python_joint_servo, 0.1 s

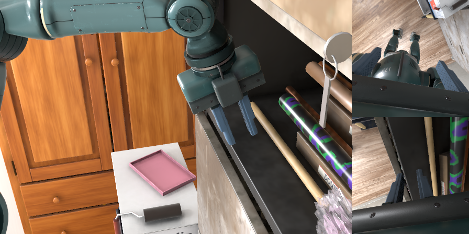R joints 153 -4 107 81 34 76 66, 357 -551 1352, 22 -23 -95, 67 -67 32, 26. L joints 163 2 -112 63 -17 111 -120, 288 -12 1451, 0 0 -100, 0 -100 0, 110. Torso joints 463. Camera -195 -819 1732, 71 49 -50, 55 -83 -5
right.servo_j([2.672, -0.066, 1.869, 1.416, 0.596, 1.333, 1.144])
right.gripper.move(0.026)
left.servo_j([2.849, 0.035, -1.963, 1.103, -0.304, 1.939, -2.092])
left.gripper.move(0.110)
torso.move(0.463)

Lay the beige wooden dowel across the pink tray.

right.servo_j([2.666, -0.062, 1.872, 1.418, 0.602, 1.319, 1.143])
left.servo_j([2.849, 0.034, -1.963, 1.103, -0.304, 1.939, -2.092])
